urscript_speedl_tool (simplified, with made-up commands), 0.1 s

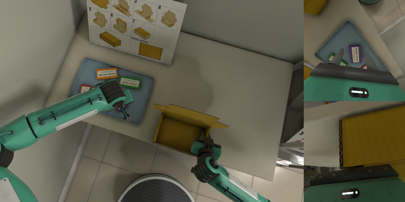R 245 951 60, 21 73 65, -95 1 30, 9. L -125 886 178, 1 100 1, -93 1 -37, 66. Base. Camera 1798, 1 98 22, 100 -1 0

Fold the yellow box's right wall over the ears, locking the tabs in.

right: speedl(in_tool([0.000, 0.000, 0.000, 0.00, 0.00, 0.00]), a=5)
right: rq_move(240)
left: speedl(in_tool([-0.176, 0.013, 0.063, 0.00, 0.01, -0.89]), a=5)
left: rq_move(102)
set_base([0.000, 0.000, 0.00])
